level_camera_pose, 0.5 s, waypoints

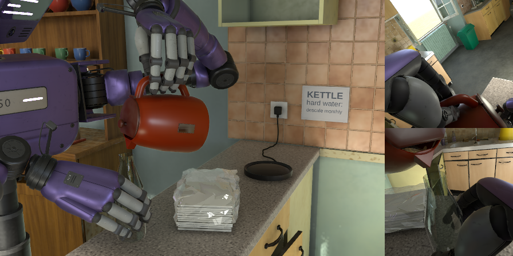R -182 465 1042, 41 72 55, 85 -9 -51, 72, tips 27 30 218, 37 127 219, 7 129 219, -22 122 213, -48 125 191. L -101 134 1092, -1 96 -28, -48 24 84, 0, tips 26 -71 215, 36 -93 220, 8 -87 216, -22 -88 213, -48 -94 191. Camera 552, -1 23 97, 100 2 0
R454616510541572555585491449072t500500500i500500500m500500500r500500500l500500500 L475534523499596472452524584000t500500500i500500500m500500500r500500500l500500500

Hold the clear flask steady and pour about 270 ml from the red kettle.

R454616510542572555585490449057t500514499i500491498m500495499 L475533523506597476453523585000t502473490i499519493m500501499r501506497
